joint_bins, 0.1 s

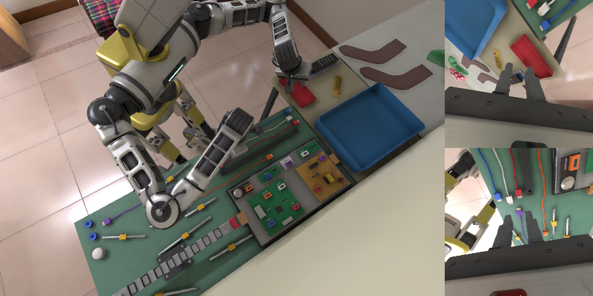R joints 82 28 -73 113 -86 112 24, 349 -91 939, -10 -11 -99, 87 -49 -4, 23. L joints 81 55 -71 120 -122 112 -30, 454 294 973, 38 40 -84, -91 -1 -41, 24. Torso joints 353. Base. Camera 451 -326 1631, -16 33 -93, 86 50 3

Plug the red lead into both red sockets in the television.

134 117 110 115 134 130 127 54 136 116 106 116 125 122 117 55 130 128 128 128
